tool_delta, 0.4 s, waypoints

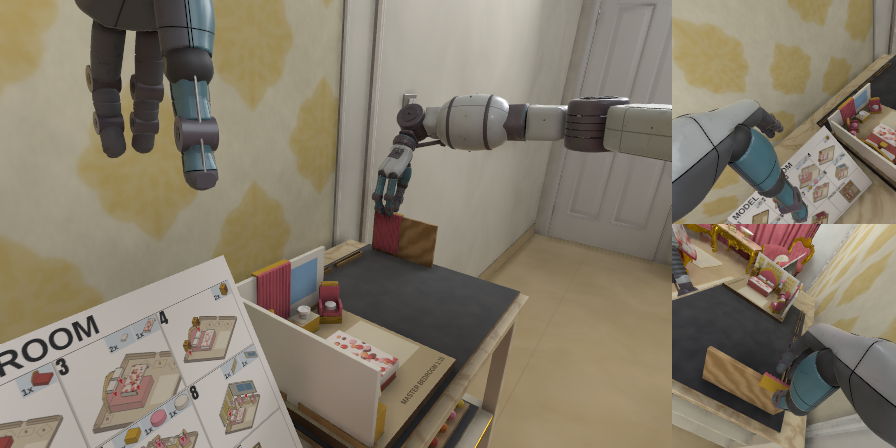R 167 336 1101, -2 100 -4, -61 -4 -79, 31, tips 21 33 154, 33 84 155, 9 84 154. L -133 59 326, 0 100 0, 65 0 -76, 119, tips 22 14 152, 30 -130 154, 6 -130 154. Base. Camera 1287, 2 34 94, 100 -5 0

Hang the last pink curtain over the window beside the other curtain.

R500498520500500501499t500500500i500499500m500500500 L500500500 B500500500
